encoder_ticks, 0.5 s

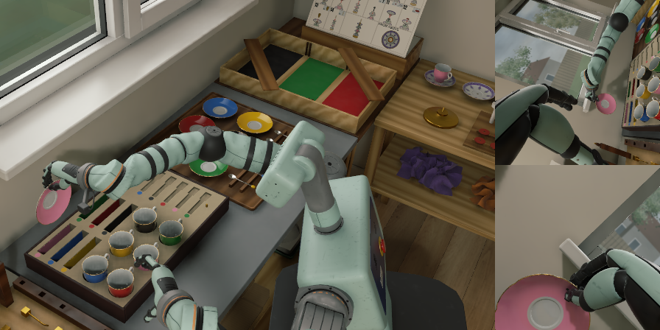R joints 123 29 -75 60 57 -93 108, 801 -28 225, 56 -16 -82, 78 -26 58, 0, tips 12 35 104, 19 44 105, 4 44 104. L joints 29 88 49 113 143 -81 -5, 471 312 329, 58 -26 -77, -31 81 -50, 81, tips 13 10 103, 18 -89 104, 3 -90 105. Torso joints 72. Camera 241 1026 1259, 7 -77 -64, -99 -15 7
3444,2380,1194,2727,2700,989,3277,0,12,35,104,19,44,105,4,44,104,2380,3046,2602,3338,3670,1127,1990,81,13,10,103,18,-89,104,3,-90,105,72

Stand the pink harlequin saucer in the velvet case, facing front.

3408,2315,1143,2678,2645,968,3373,0,15,56,93,17,34,100,4,36,100,2379,3044,2602,3339,3669,1128,1990,81,13,10,103,18,-89,104,3,-89,105,72
